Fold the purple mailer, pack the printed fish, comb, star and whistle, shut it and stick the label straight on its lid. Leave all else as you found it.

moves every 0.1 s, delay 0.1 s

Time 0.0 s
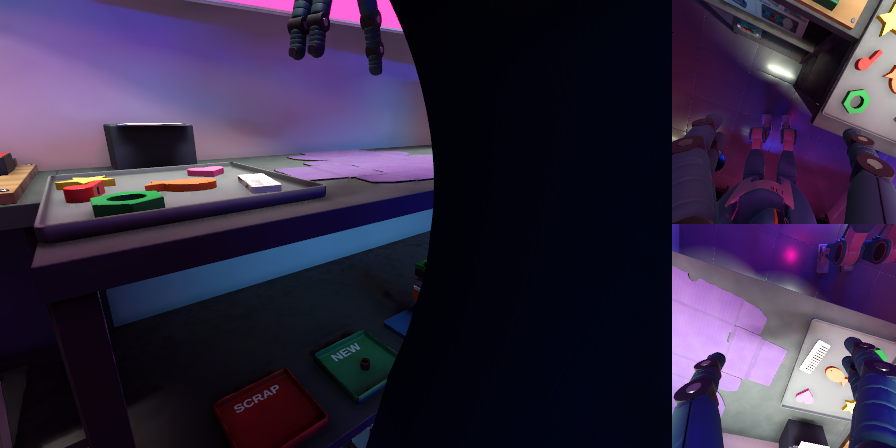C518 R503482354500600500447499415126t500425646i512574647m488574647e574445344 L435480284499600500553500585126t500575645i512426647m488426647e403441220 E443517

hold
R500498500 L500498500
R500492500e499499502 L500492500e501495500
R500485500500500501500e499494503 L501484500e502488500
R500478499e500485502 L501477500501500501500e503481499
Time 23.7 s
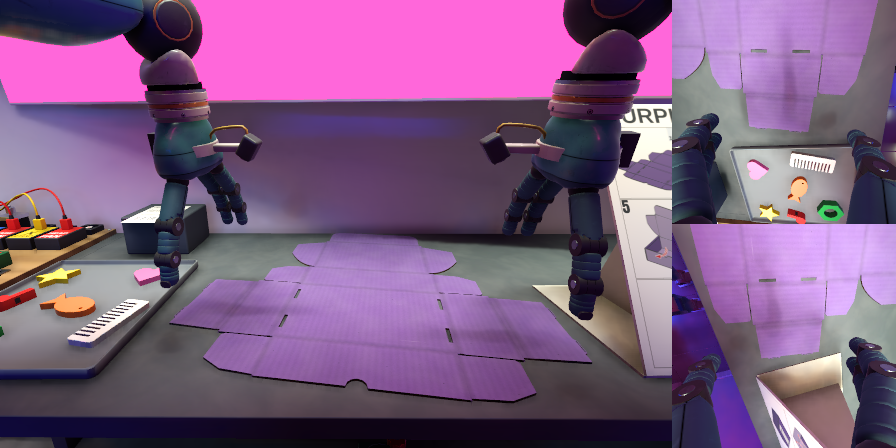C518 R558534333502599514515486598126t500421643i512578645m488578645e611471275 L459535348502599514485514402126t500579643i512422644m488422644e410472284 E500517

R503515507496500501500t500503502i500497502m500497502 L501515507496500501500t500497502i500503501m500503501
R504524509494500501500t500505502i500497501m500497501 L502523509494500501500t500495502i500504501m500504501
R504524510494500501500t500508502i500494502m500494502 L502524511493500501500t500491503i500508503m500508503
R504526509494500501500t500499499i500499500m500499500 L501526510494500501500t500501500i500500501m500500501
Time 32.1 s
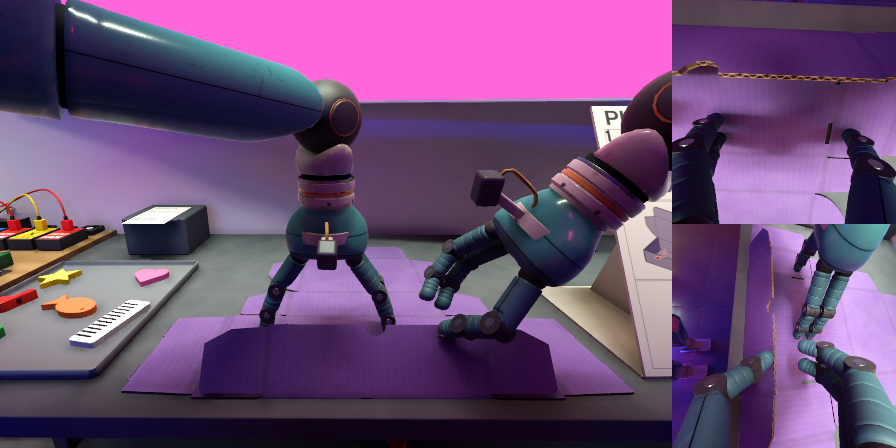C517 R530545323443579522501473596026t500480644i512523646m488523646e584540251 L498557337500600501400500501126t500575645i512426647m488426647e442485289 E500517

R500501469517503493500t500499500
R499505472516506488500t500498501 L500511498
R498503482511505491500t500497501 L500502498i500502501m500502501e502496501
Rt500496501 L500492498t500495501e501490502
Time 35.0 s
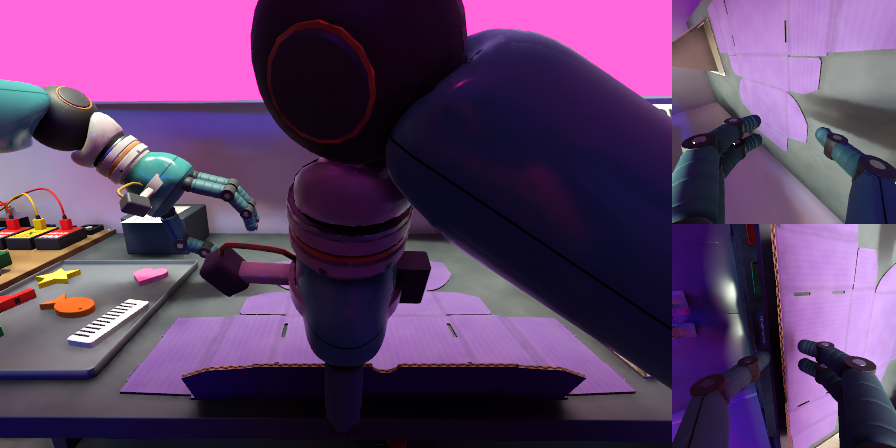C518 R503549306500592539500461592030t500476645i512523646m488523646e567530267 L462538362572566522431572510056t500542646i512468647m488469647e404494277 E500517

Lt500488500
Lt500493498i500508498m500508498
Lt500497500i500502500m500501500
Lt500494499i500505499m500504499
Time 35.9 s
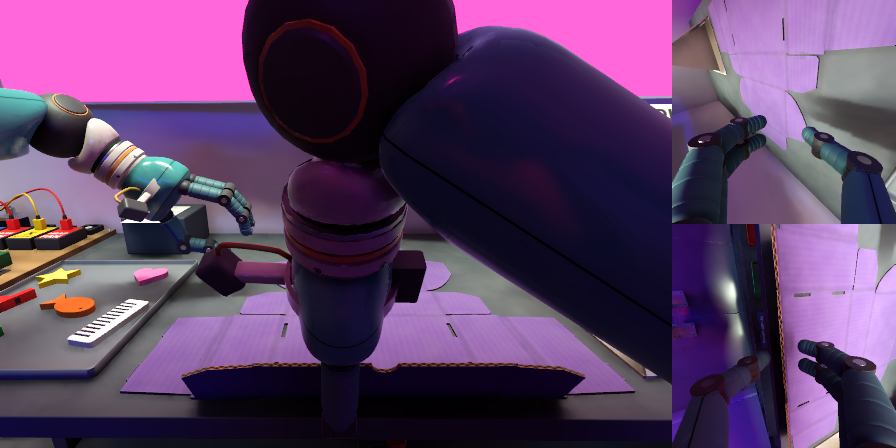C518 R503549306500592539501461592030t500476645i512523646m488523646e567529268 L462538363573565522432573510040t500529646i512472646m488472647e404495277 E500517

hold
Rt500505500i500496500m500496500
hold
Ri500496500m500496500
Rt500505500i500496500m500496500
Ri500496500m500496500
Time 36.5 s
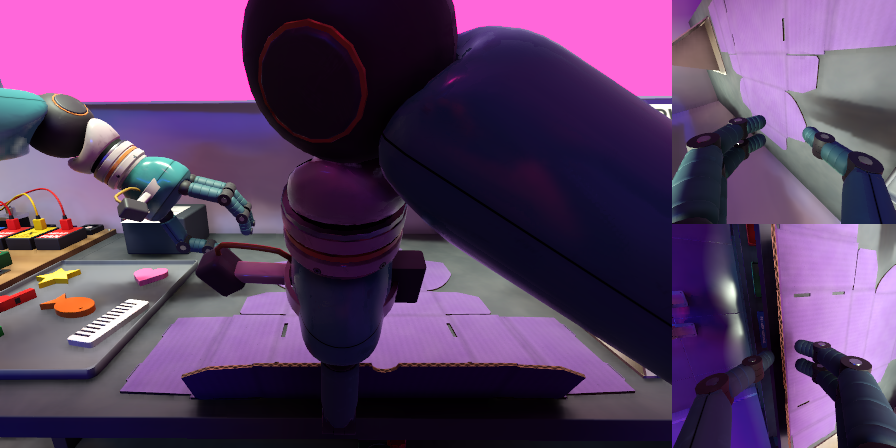C518 R503549306500592539501461592021t500481645i512519646m488519646e567529268 L462538363573565522432573510040t500529646i512472646m488472647e404495277 E500517

Rt500504500i500496500m500496500
Rt500505500i500496500m500496500
Ri500496500m500496500
Rt500504500i500496500m500496500
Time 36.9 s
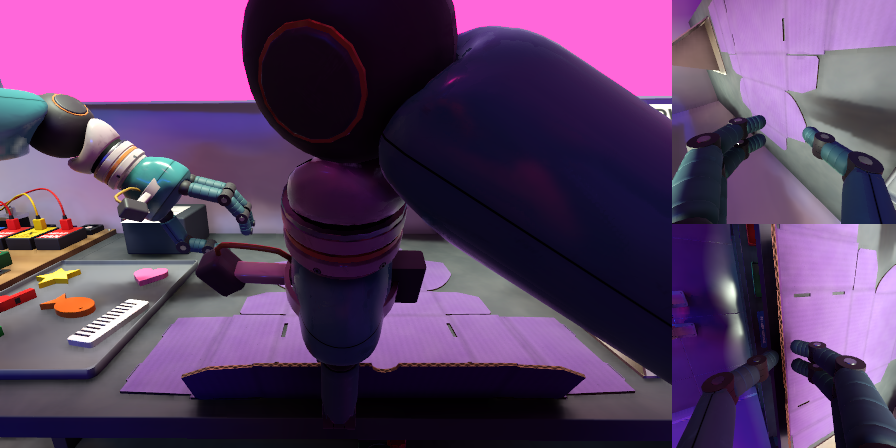C518 R503549306500592539501461592011t500487645i512515646m488515646e567529268 L462538363573565522432573510040t500529646i512472646m488472647e404495277 E500517

Rt500505500i500496500m500496500
Ri500496500m500496500
Rt500505500i500496500m500496500
Rt500504500i500496500m500496500
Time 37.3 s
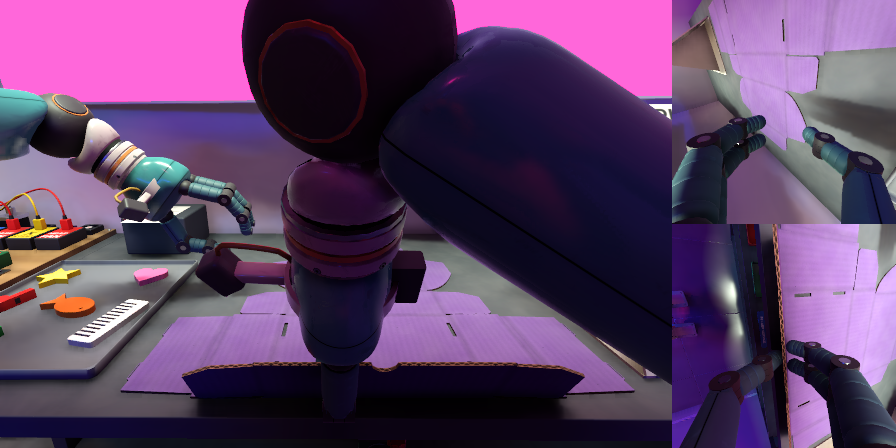C518 R503549306500592539501461592002t500491645i512510646m488510646e567529268 L462538363573565522432573510040t500529646i512472646m488472647e404495277 E500517

Rt500501500i500501500m500499500
R500500500t500509495i500493497m500493497
Rt500519489i500486493m500486493
Rt500525484i500480490m500480490
Rt500523485
R501498500500500501500t500523486
R502495500500500503500e508496502
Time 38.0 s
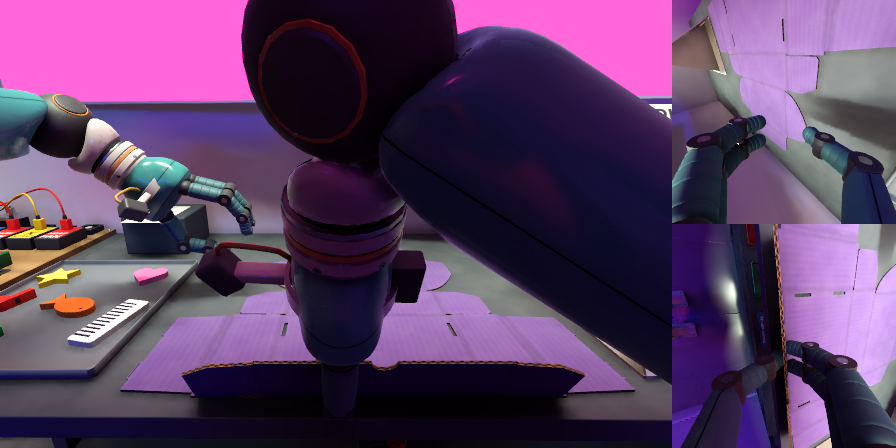C518 R503549306500592539501461592000t500494644i512508646m488508646e567529268 L462538363573565522432573510040t500529646i512472646m488472647e404495277 E500517

R504491500500500507500e516494503
R507486500500500512500e525494501
R510483499499500515500e531495499
R512482500499500516500e534494496
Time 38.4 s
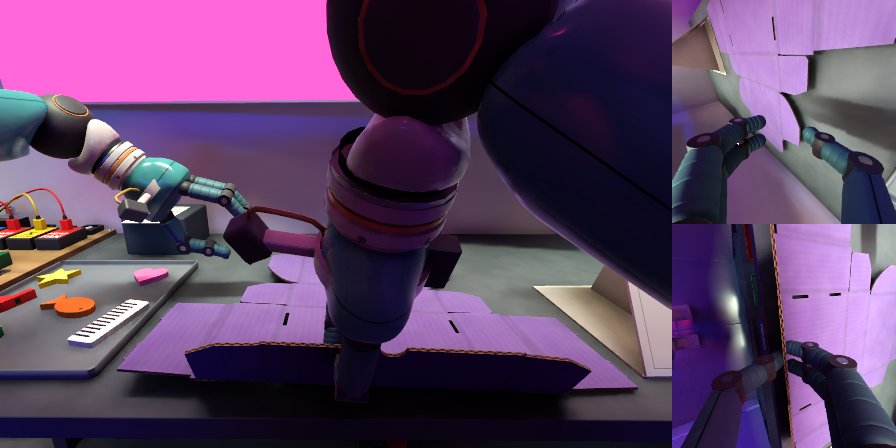C518 R505544306488591539506461592000t500494644i512508646m488509646e573527269 L462539363573565522432573510040t500529646i512472646m488472647e405496277 E500517

R512485500500500515500e533495493 L506502500
R510488500500500512500e528496493 L518506499
R506493499500499508500e518498495 L530510499500499500500
R503496500e508499497 L538512499
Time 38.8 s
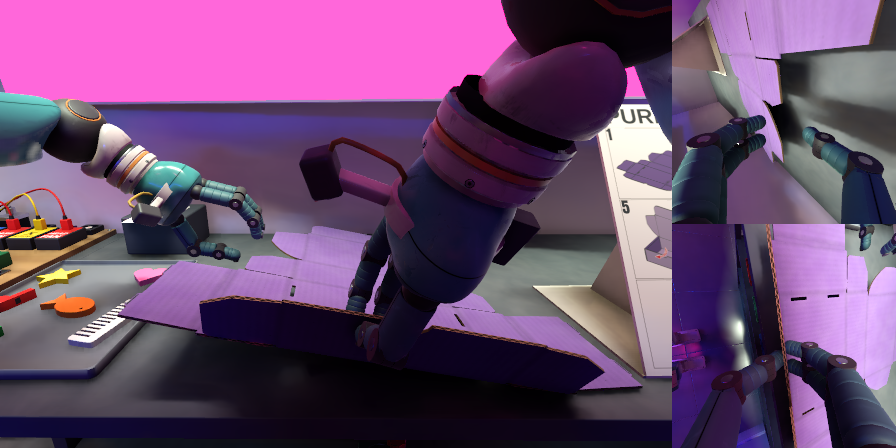C518 R509538306470587539513463592000t500494644i512508646m488509646e587525267 L467540362573565522432573510040t500529646i512472646m488472647e406496277 E500517

L541512499
L540511499
L534509500
L528507500
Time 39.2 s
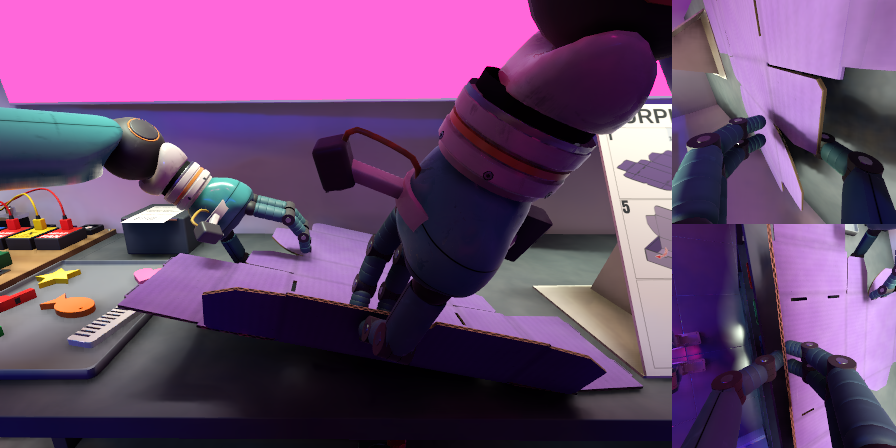C518 R509537306469587539513463592000t500494644i512508646m488509646e589524266 L484545362573565523432573510040t500529646i512472646m488472647e414500280 E500517

R497504500501501498500 L518506500
R492510498502501492500 L507505500
R488516497504501487500 L501504500
R487519497506501484500 L499504500
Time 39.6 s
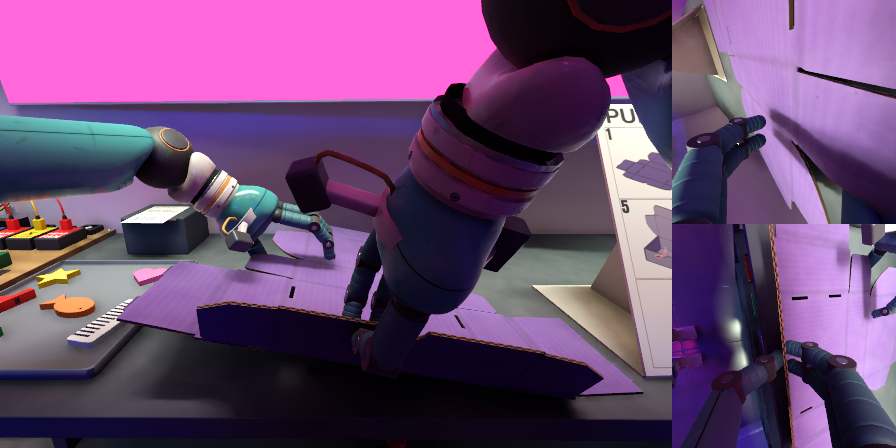C518 R507540306477588541510460591000t500494644i512508646m488508646e586524268 L491548363572565523432573510040t500529646i512472646m488472647e419501281 E500517

R488521496506501483500 L500504500
R490519496506500485500 L501503499
R494514497504499490500 L500502499
R497506499502500495500 L500501500t500499500
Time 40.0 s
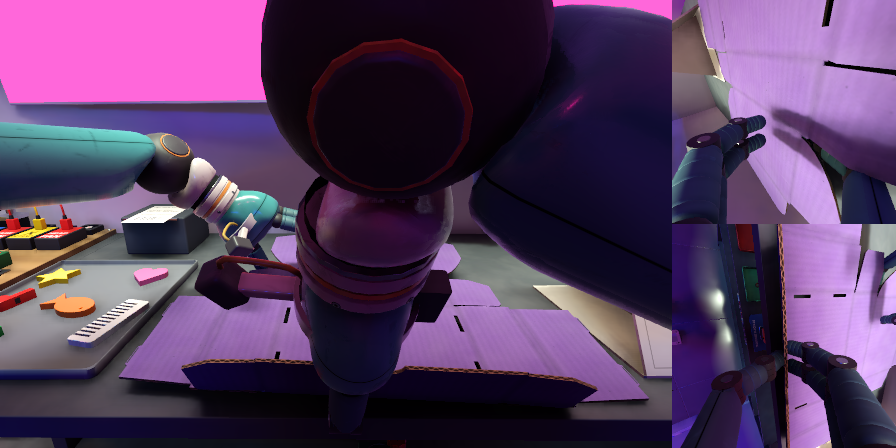C518 R503548304498587550501450587000t500494644i512508646m488508646e575523272 L491549362573565523432573510040t500530646i512472646m488472647e420502281 E500517

hold
hold
hold
Rt500512494i500490496m500490496
R500499499t500499500i500499500m500499500
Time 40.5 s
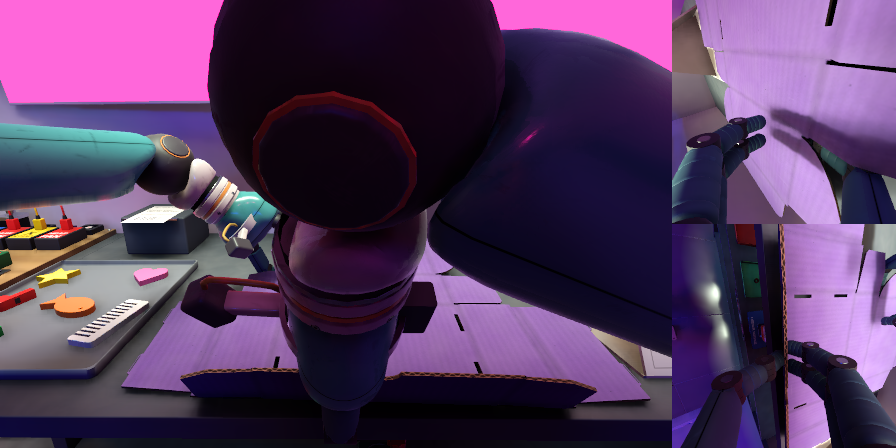C518 R503549304500586551500449586000t500494644i512508646m488508646e573523273 L491549363573565523432573510040t500529646i512472646m488472647e420502281 E500517

R500498498t500499500i500501500m500501500
R500497498t500498500i500503500m500503500
R500495497t500498499i500504499m500504499e501494504
R500492496499499500500t500491500i500508500m500508500e502489508
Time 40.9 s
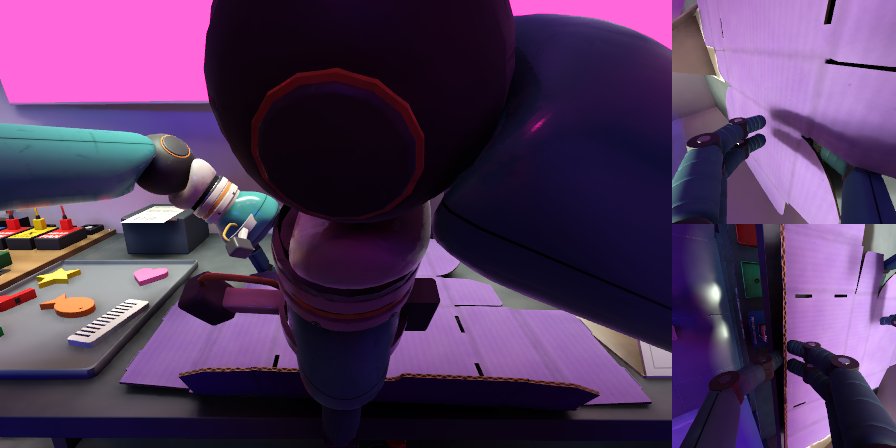C518 R503548303500586550500450586002t500491645i512511646m488510646e573523273 L491549362573565523432573510040t500529646i512472646m488472647e420502281 E500517

R502484491499497498500t500482500i500516500m500516500e503480514
R504476488500492496500t500476501i500522501m500523501e505468521
R508475495500481490500t500473500i500526500m500527500e515447527
R514481506500471484500t500473500i500528500m500528500e525429527
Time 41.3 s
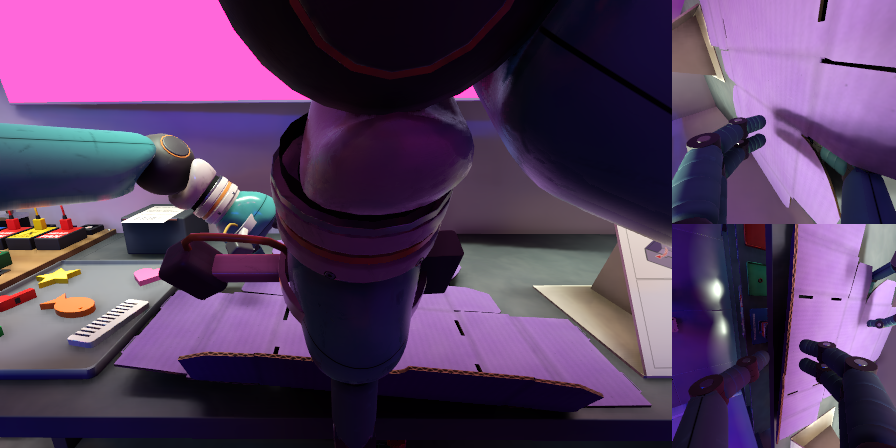C518 R504540300499586550489450586040t500471646i512529647m488528647e574514279 L491549362573565523432573510040t500529646i512472646m488472647e420502281 E500517

R517485514500467482500t500473500i500528500m500528500e528431518
R518489517499466481500t500472500i500528500m500528500
R516494521499466481500t500481500i500518500m500518500
R515499526500465481500i500509499m500509499
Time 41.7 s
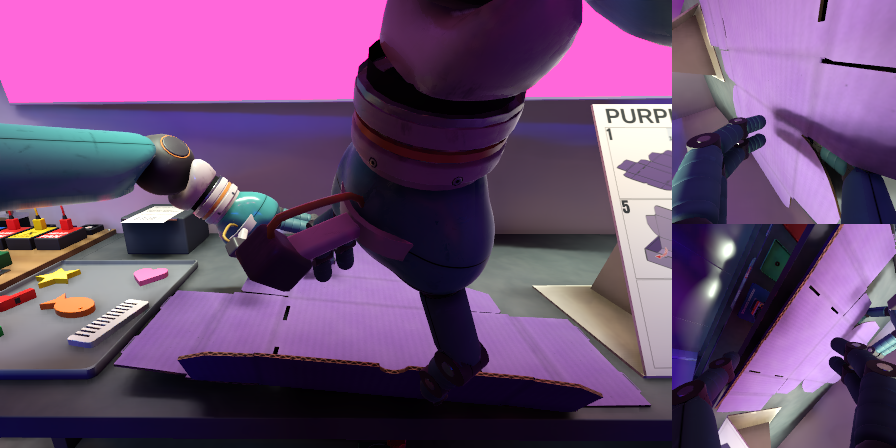C518 R511534306498587549438460567109t500437646i512563648m488563647e585488287 L491550362573565523432573510040t500529646i512472646m488472647e420502281 E500517

R514504529500465482500e518485495
R514507531500466482500e515489495
R514512532500466482500
R512518530501467483500
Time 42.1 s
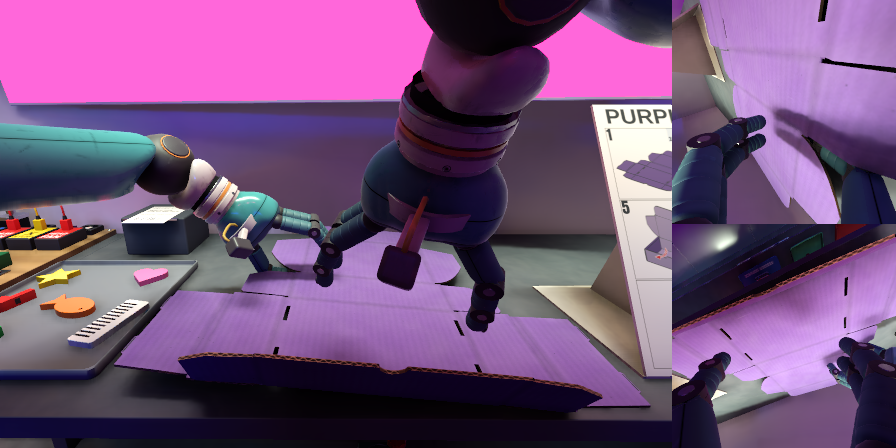C518 R517536319497588548405483526120t500431646i512568647m488568647e592480285 L491550363573565523432573510040t500529646i512472646m488472647e420502281 E500517

R508531521501477488500 Lt500500499
R504543510500488494500
R501541503500495497500
R500530500
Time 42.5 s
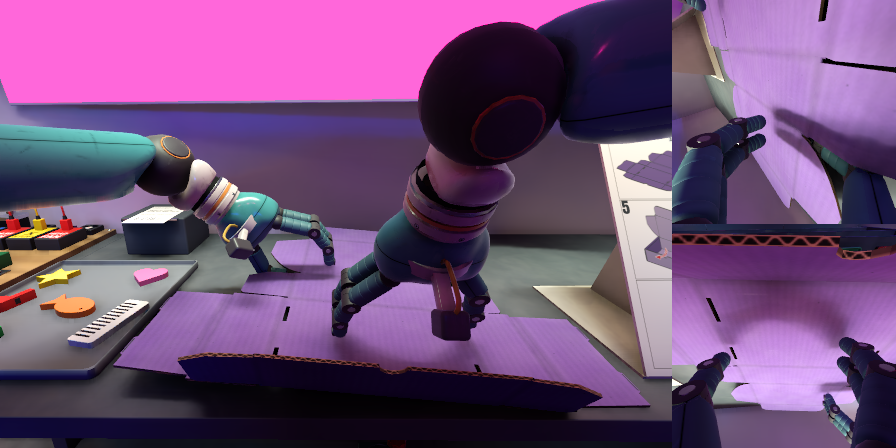C518 R520551326496589546400498497120t500431646i512568647m488568647e593483284 L491550362573565523432573509040t500529645i512472646m488472647e420502281 E500517

R500521499
R501518498 Lt500499500
R501516498 Lt500498500
Rt500501500 Lt500497500
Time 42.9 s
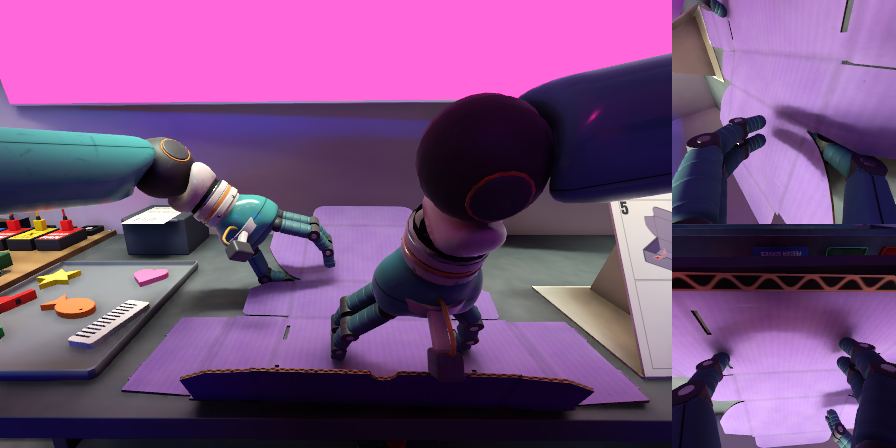C517 R520556327495588548400497496121t500430645i512568646m488568647e593488284 L491550362573565523432573509043t500532645i512472646m488472647e420503281 E500517

L500499502500500501500t500496500
Lt500495500
Lt500495500
Rt500502501i500501501 L501496500501502500500t500495500
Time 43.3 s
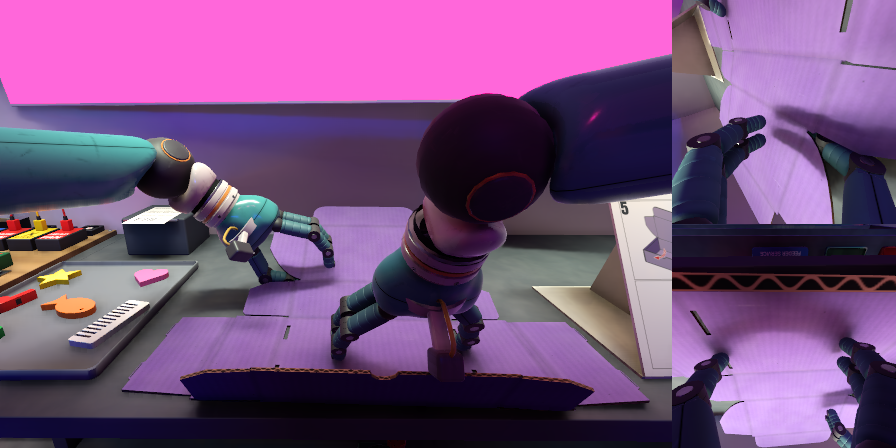C517 R520556328495588548400497496121t500430645i512568646m488568647e593488284 L491550362572565523432573509042t500531646i512472646m488472647e420503281 E500517

L503488495506510501500t500495500
Rt500503501 L505480489514519501500t500494499
L503477482524530500500e488497498
L497481477531537499500t500494499e485501495
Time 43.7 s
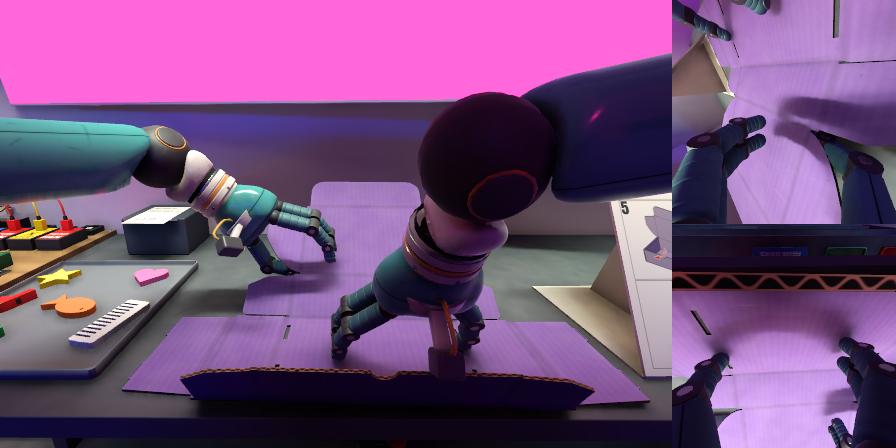C517 R520556327495588548400497496121t500430645i512568647m488568647e593488284 L492545359576563517436569533041t500530646i512472646m488472647e418502281 E500517

R501514497500501499500t500503501 L494485475532536498500
R501514497502500499500 L493487474530532497500t500495499
R501514497506500499500 L493489473527528498500
R501514496509499499500e500510498 L493493473525525499500
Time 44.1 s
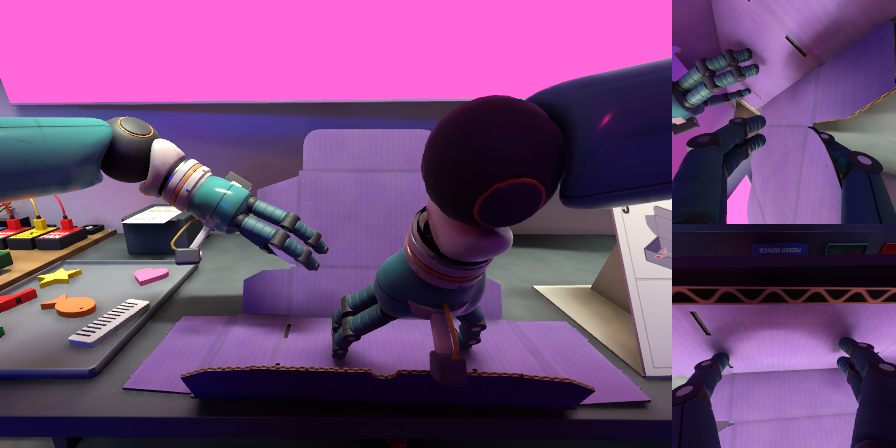C517 R520556327495586551400496496121t500430645i512568647m488568647e594488283 L489539347583556504468542585040t500529646i512472646m488472647e412505277 E500517

R501514496510499500500t500504501e500511497 L494498473522520500500
R500514497509499500500 L495504474519516500500
R500514498508499499500 L496507477513511499500t500495498
R500514498507498499500t500504502 L497508480508506497500
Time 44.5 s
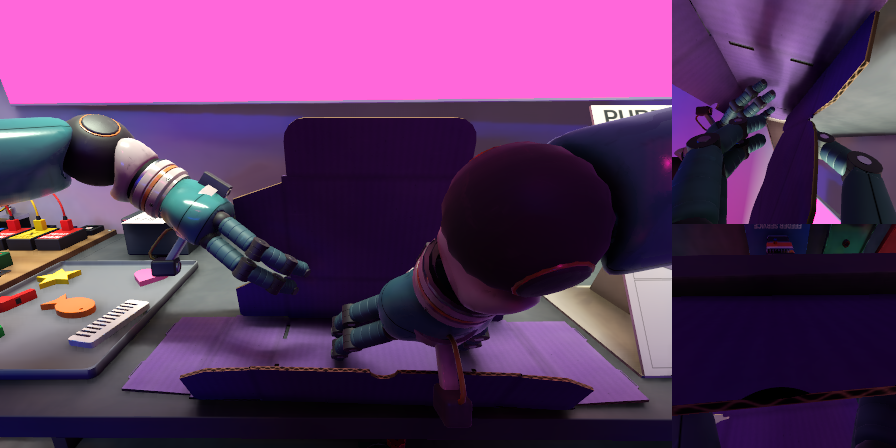C517 R520556327493576565400496495121t500430645i512568647m488568647e595491282 L487539335583555499494512599040t500529646i512472646m488472647e404508271 E500517

R500514498506498499500 L497509483506504495500e487511484
R500514498505499499500 L497511484505504494500
R500513499502499499500 L497511487504503495500t500497499
L498508493503502497500
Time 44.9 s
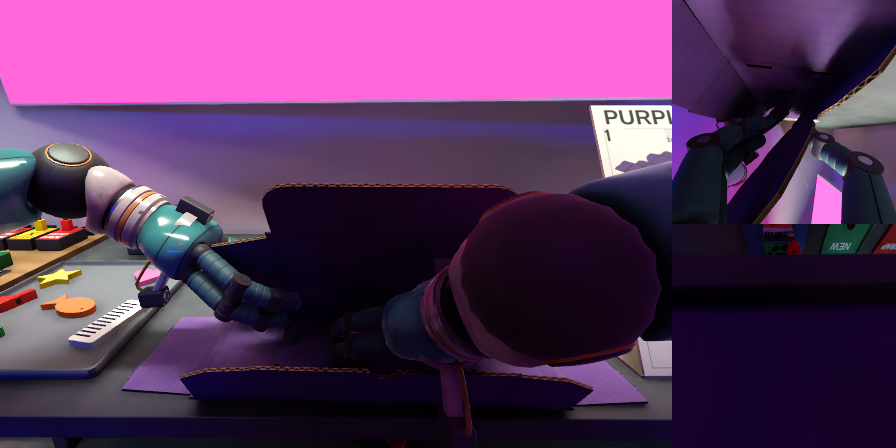C517 R520556327491568573400495493121t500430645i512568647m488568647e596495281 L486543327587549498501503600039t500528645i512472646m488472647e399513264 E500517

R500513500495500498500t500505501 L499497508497499502500
R500513500491501497500 L499488523491495507500t500496500
R500513501486501497500 L500486535484490508500t500497500
R500513501483502497500 L502490540479485506500t500499500
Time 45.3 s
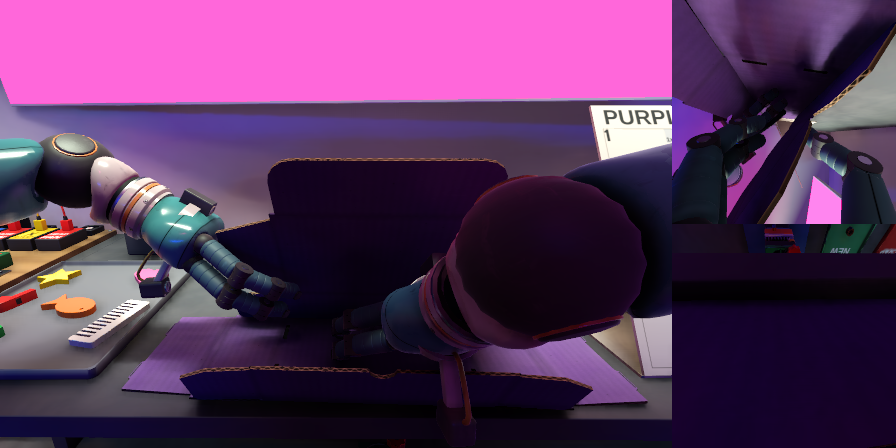C517 R520556327492573568400496493120t500431645i512569647m488568647e596493281 L486540332585553498496509600037t500526645i512472646m488472647e400512266 E500517

R500513501481503497500 L505497542473477504500
R500513500482503497500i500499501 L507503539470472502500t500501500e523485519
R500513498488502498500t500504502i500498501 L505503525480481501500e513490511
Ri500497501 L501500510493493500500t500502501
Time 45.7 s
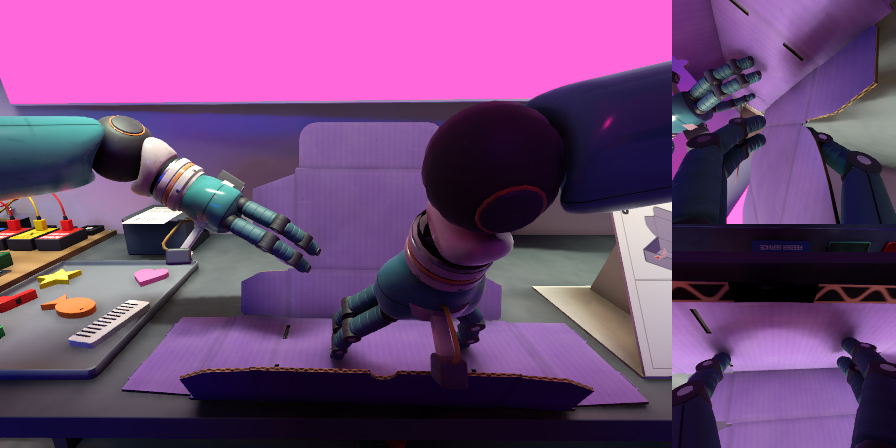C517 R520556328495587550400497495121t500431645i512570646m488568647e593488283 L488540348582557504465545582037t500527645i512472646m488472647e410505276 E500517

Lt500502501
Ri500496501 L500499501
Lt500501500
Rt500504501
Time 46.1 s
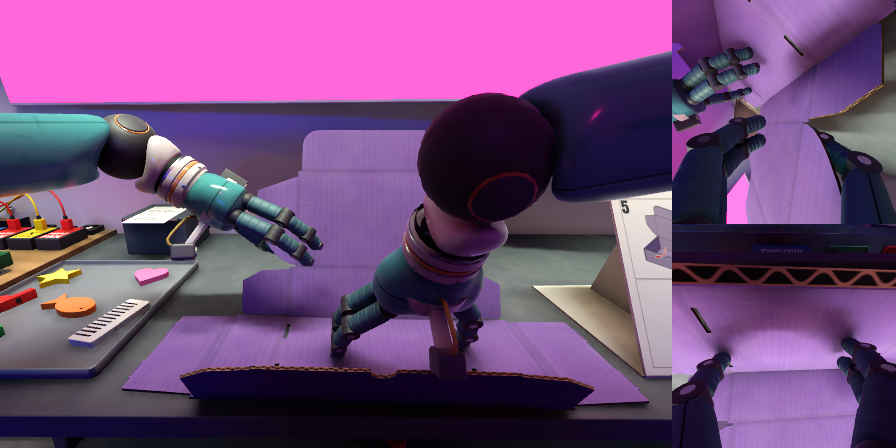C517 R520556328495587549400497495121t500431646i512570646m488568647e593487284 L488539349582557505463547580040t500529646i512472646m488472647e411503277 E500517

Ri500495502 L500501501
L500501502
hold
Rt500504501i500494502
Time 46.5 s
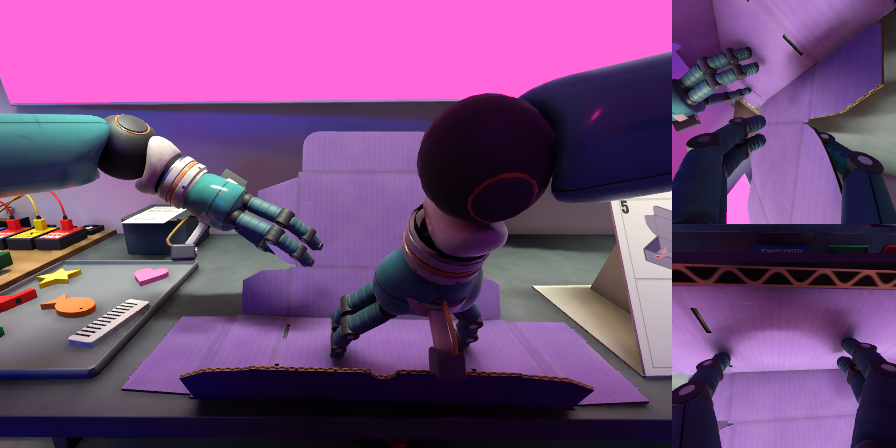C517 R520556328495587549400497495121t500431646i512570646m488568647e593487284 L488539349582557505463547580040t500529646i512472646m488472647e412504277 E500517

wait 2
R501514496496502499500t500504501i500493503 L485501503t500495500i500505500m500505500
R501514496495502499500 L469501506499499501500t500499500
R501514496493502499500 L456501508497497501500m500505500
R501514497492502499500i500492502 L452500508493494501500t500496499m500503499
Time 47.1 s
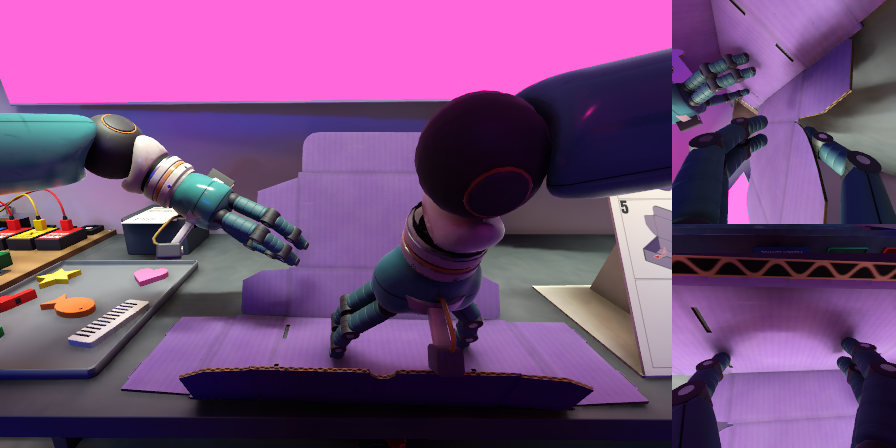C517 R520556328495588547400497495121t500431646i512570646m488568647e593487284 L482539350582557505462547580035t500527646i512475646m488475647e410503277 E500517

R501514497489502498500i500492502 L458500504481486503500t500488497i500506498m500507498
R501514497487503498500 L469499499470478505500t500498500i500501500m500502500e484485497
R502514497486503498500 L479499497465474506500t500493498i500507499m500506499e486483498
R502514497487503498500t500505501i500492503 L485500496465473506500t500503501i500498501m500497501
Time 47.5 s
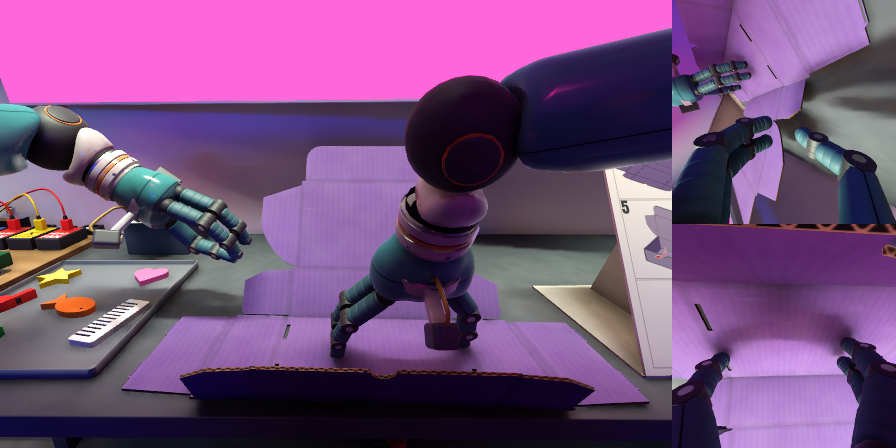C517 R520556328497593536400498496121t500430645i512569646m488568647e591485285 L464539351579562506446564555023t500520644i512480646m488481646e403499275 E500517

R502514497488502499500 L489502496465472506500t500502501
R502514496489502499500i500491503 L492502497466472505500
L494505498467470504500
R501513495496502499500t500505502 L496508499467469504500
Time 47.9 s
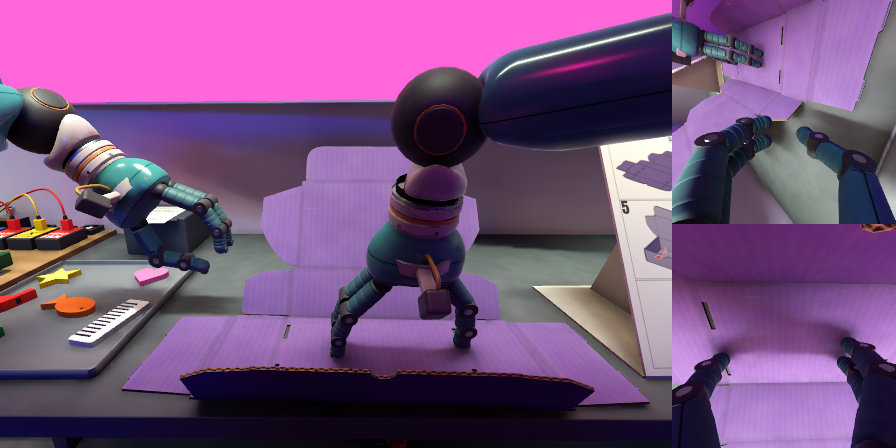C517 R520556329498598521400499497121t500431645i512569646m488568647e587484287 L458539349572570504431572492027t500523645i512479646m488479646e400494275 E500517

Ri500490503 L498511500469468504500e500493502
L500513502470466504500e500493502
L502516503471465504500
Rt500506502 L505519503472465504500
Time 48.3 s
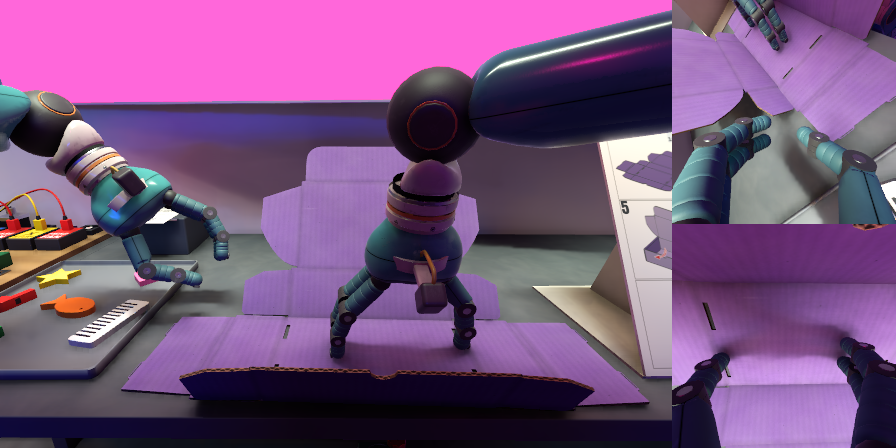C517 R520556329498598519400499498121t500430645i512569647m488568647e586485287 L457544349567575504448550431028t500523645i512478646m488478646e400491275 E500517

Ri500490502 L505519504473465505500
L505518504475467505500
L503511503484479503500
L501504501494492501500
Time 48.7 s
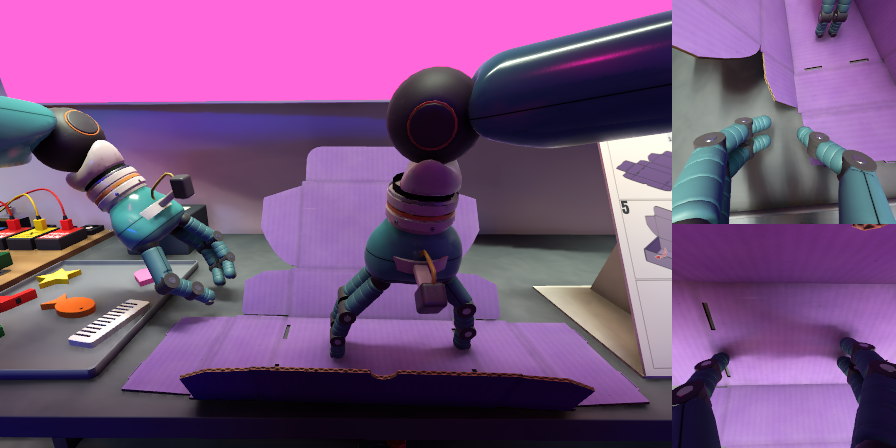C517 R520556329498598519400499498121t500430645i512569646m488568647e586485287 L459552351560580506491514401028t500523645i512478646m488478646e403491277 E500517

Rt500507502i500490503
hold
Rt500508503i500489503 L501501501
L505502501
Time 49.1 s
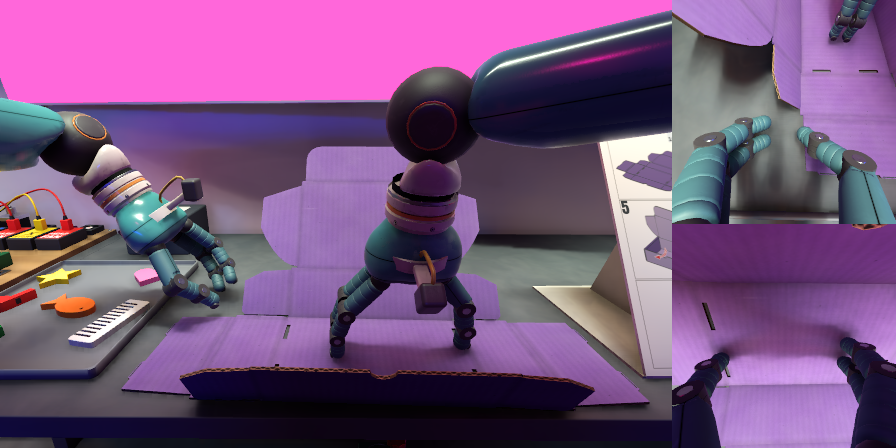C517 R520556329498598519400499498121t500430645i512569646m488568647e586485287 L459552351559581506498508400028t500523645i512478646m488478646e403491278 E500517

L511503500
L520505500
Rt500508502 L525504498e508500505
Ri500489504 L519498491e497495500
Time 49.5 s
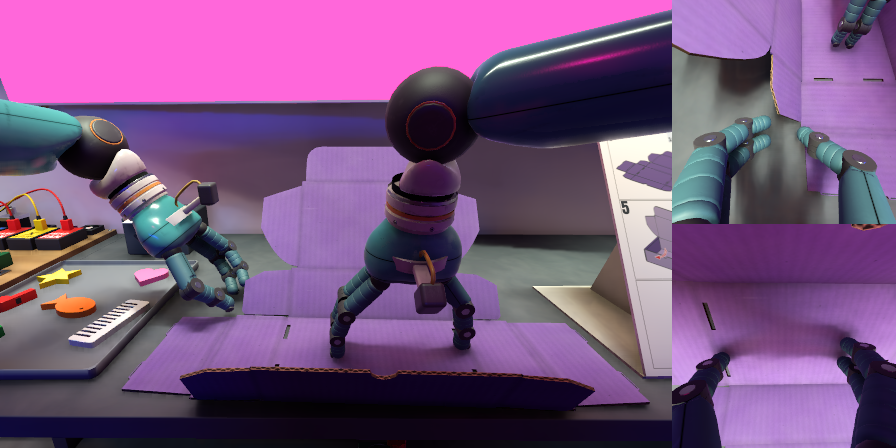C517 R520556329499598519400499498121t500430646i512569646m488568647e586484287 L465554351559581505498508400028t500523645i512478646m488478646e405492278 E500517

L510492484500500501500
Rt500508502i500488504 L506490478499500502500
L508491475498500503500
Ri500488503 L515490478498500504500i500502500
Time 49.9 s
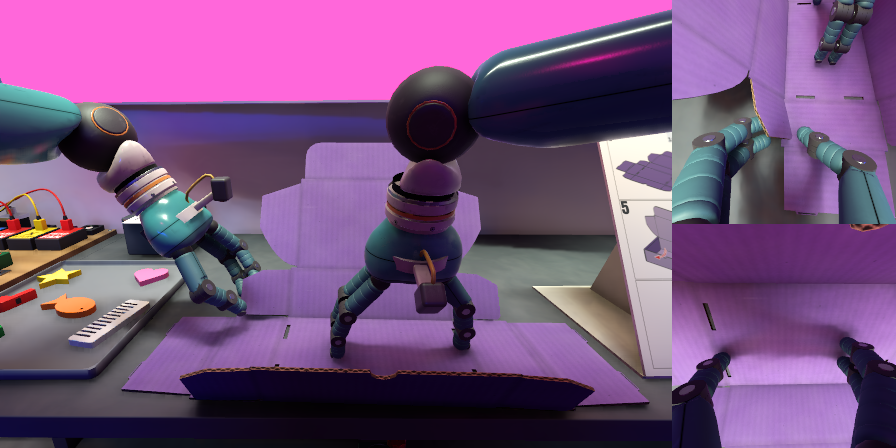C517 R520556329499598519400499498120t500431646i512568647m488568647e586484287 L470551343557582505498508400029t500523645i512476647m488478646e401489277 E500517

L521491481497500506500
L525494487496500507500
L527498493496500507500i500502500
Rt500508501 L526503500497500507500
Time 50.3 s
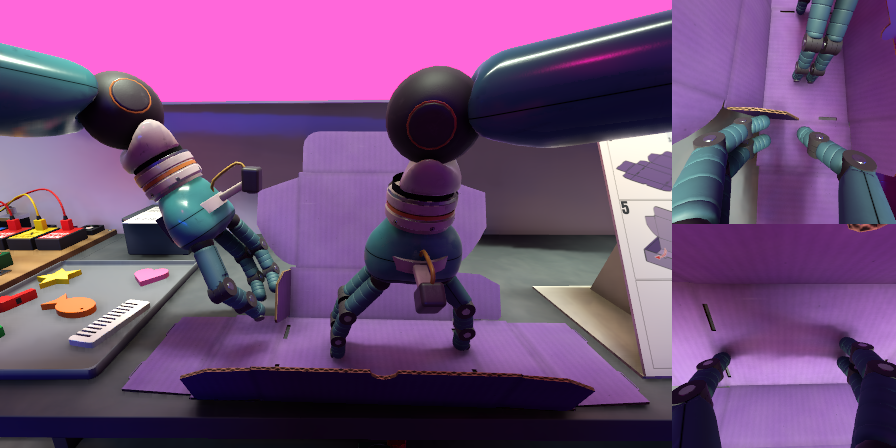C517 R520556329499598518400499499120t500431646i512568647m488568647e586484287 L479547336549587502498503400028t500523645i512477647m488478646e402484278 E500517

L523505504497500505500i500502499e527496514
L513504503498500503500
L501501501500500501500
L486498499502500497500
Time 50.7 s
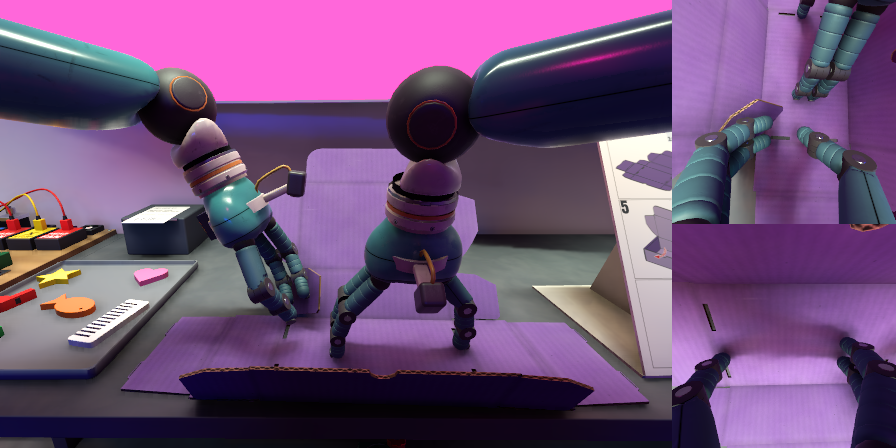C517 R520556328498598518400499499120t500431645i512569647m488568647e586484287 L486548336544590499498500400027t500523645i512480646m488478646e411482283 E500517

Ri500487502 L474497499503500493500i500499501
Rt500507503 L466500504503500492500i500498501
L463504507503501493500
Rt500508503i500487503 L465503491505501492500
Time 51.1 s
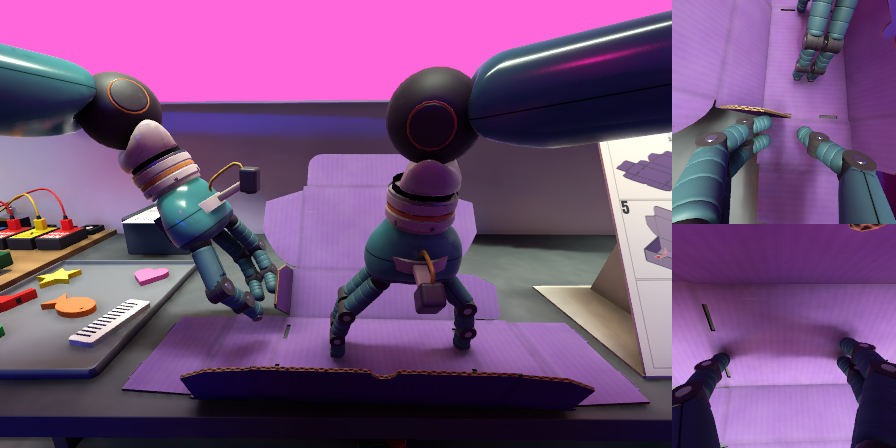C517 R520556329499598519400499499121t500430645i512568646m488568647e586485287 L475548337551586503498505400028t500523645i512479647m488478646e401483278 E500517

L468500470506501491500
L473497460507501491500e452496457
L478498458507501491500e459493457
Ri500488504 L488505457504501494500
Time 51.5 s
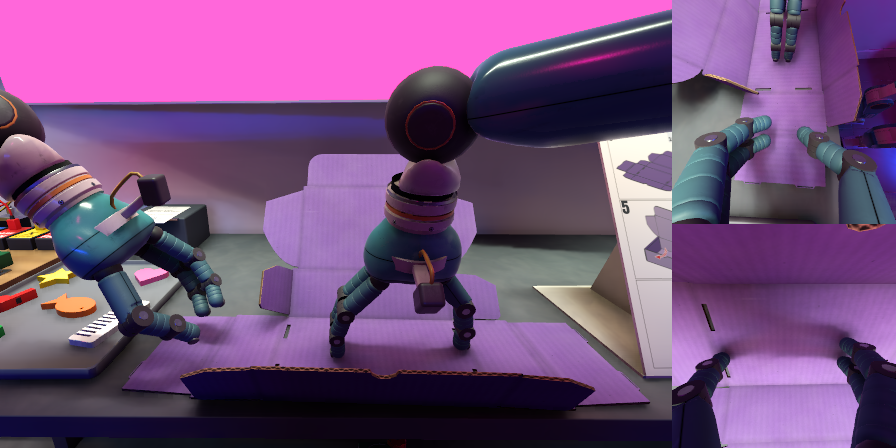C517 R520556329499598519400499499120t500430645i512568646m488568647e586484287 L462547324562578511498515401028t500523645i512478647m488478646e384485264 E500517

L499511459
L517512472
L532508491
Rt500508502 L528501509499500502500
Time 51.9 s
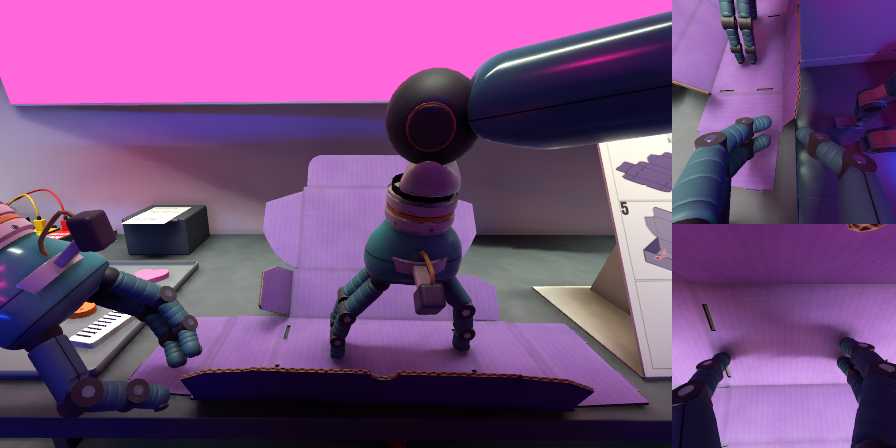C517 R520557329499598519400499499120t500431646i512568647m488568647e586485287 L465551309565575512498518402028t500523645i512478647m488478646e375484253 E500517

Ri500487503 L516495519499499504500
L509492524498499505500
Rt500508502 L510493525497499507500
L517493523496499508500
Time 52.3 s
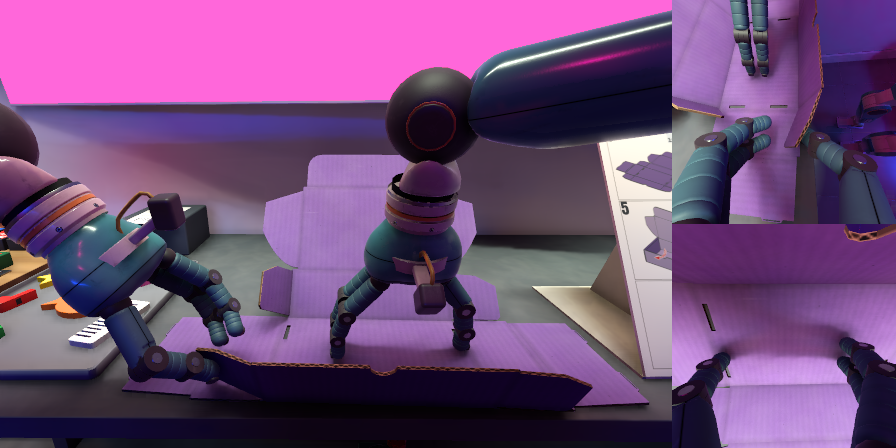C517 R520556329499598519400499499120t500431646i512568647m488568647e586485287 L472549317560579511498515401029t500524646i512478647m488478646e382485262 E500517

L523494520494499509500e531491530
L526497513493499509500t500498500
L527500507494499508500
L526503500494500507500
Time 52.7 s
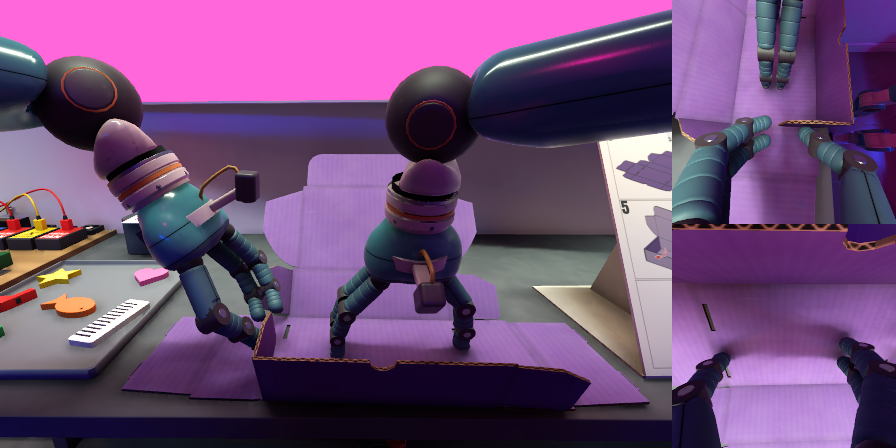C517 R520556328499598518400499499120t500431645i512568647m488568647e586484287 L482547324549587504498506400028t500524646i512478647m488478646e395482274 E500517

L522504495495500505500
L513504496
L501501500
L486498504503500497500
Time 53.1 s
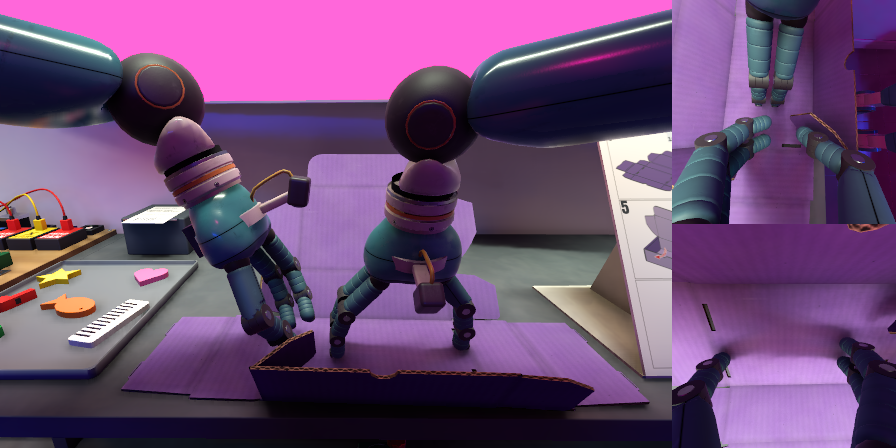C517 R520556328499598518400499499120t500431645i512568647m488568647e586484287 L489548323544590499498500400027t500522646i512478647m488478646e404481280 E500517

L474497505505500494500t500501500
L466500500506500493500
L465502495506500493500e464500473
L477503495504500496500
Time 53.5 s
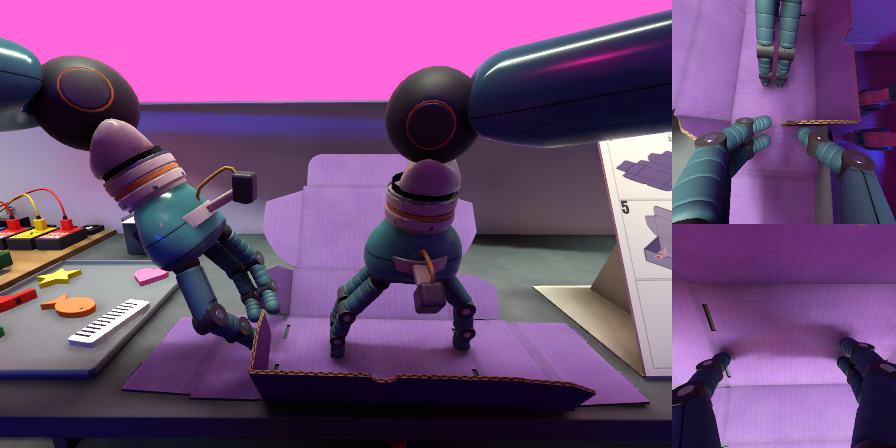C517 R520556328499598518400499499120t500431645i512568647m488568647e586484287 L477547323551586506498508400027t500523646i512478647m488478646e394482274 E500517

hold
L500501500
L500501501500500500500
hold
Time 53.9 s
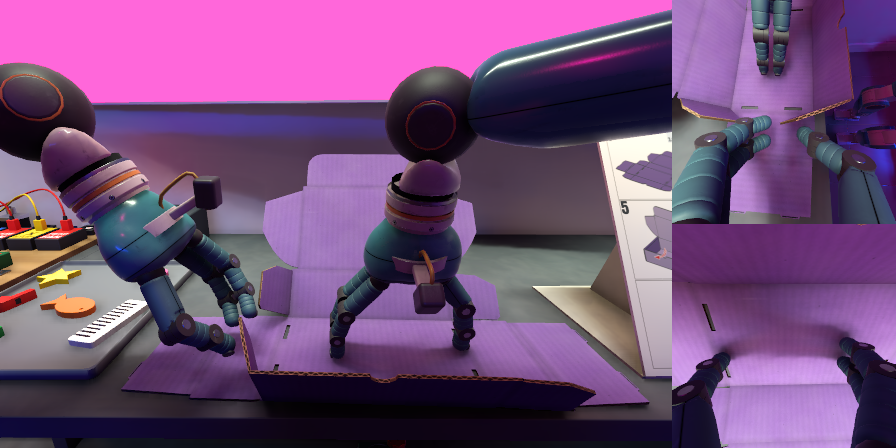C517 R519556328499598518400499499120t500431645i512568646m488568647e586484287 L474547322553584508498511401028t500523646i512478647m488478646e388482269 E500517

Ri500486504 Lt500504500i500496500m500496500
L498500502499500498500t500513500i500487500m500488500
L495500504499500497500t500520500i500480500m500480500
L493500505499500497500t500525500i500475500m500475500
